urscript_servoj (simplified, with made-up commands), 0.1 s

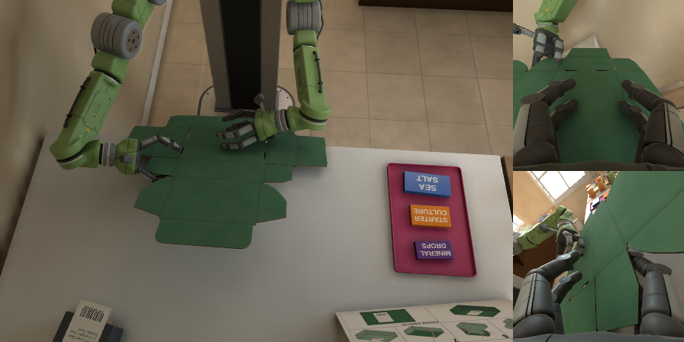R joints 18 20 48 8 118 -139 62, 544 -124 933, -11 94 -32, 88 -6 -47, 53, tips 18 -34 147, 18 35 147, -18 34 147, -18 -35 147. L joints 7 -26 44 70 108 -111 5, 421 -2 887, 9 -95 -30, -88 6 -46, 66, tips 18 41 147, 18 -41 147, -18 -41 147, -18 41 147. Torso joints 718. Base. Camera 1032 132 1932, -43 -4 -90, -6 100 -1
right: servoj([0.3196, 0.3529, 0.8406, 0.1480, 2.0605, -2.4230, 1.0765])
right: rq_move(148)
right: set_thumb([0.018, -0.034, 0.147])
right: set_index([0.018, 0.035, 0.147])
right: set_middle([-0.018, 0.034, 0.147])
right: set_ring([-0.018, -0.035, 0.147])
left: servoj([0.1213, -0.4473, 0.7713, 1.2285, 1.8914, -1.9346, 0.0937])
left: rq_move(121)
left: set_thumb([0.018, 0.041, 0.147])
left: set_index([0.018, -0.041, 0.147])
left: set_middle([-0.018, -0.041, 0.147])
left: set_ring([-0.018, 0.041, 0.147])
set_torso([0.718])
set_base([0.000, 0.000, 0.0000])

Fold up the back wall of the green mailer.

right: servoj([0.3169, 0.3954, 0.7892, 0.1537, 2.0647, -2.4499, 1.0184])
right: rq_move(149)
right: set_thumb([0.018, -0.035, 0.146])
right: set_index([0.018, 0.034, 0.147])
right: set_middle([-0.018, 0.033, 0.147])
right: set_ring([-0.018, -0.034, 0.147])
left: servoj([0.1179, -0.4389, 0.7760, 1.2077, 1.8824, -1.9299, 0.1496])
left: set_ring([-0.018, 0.043, 0.147])
set_base([0.000, 0.000, -0.0001])
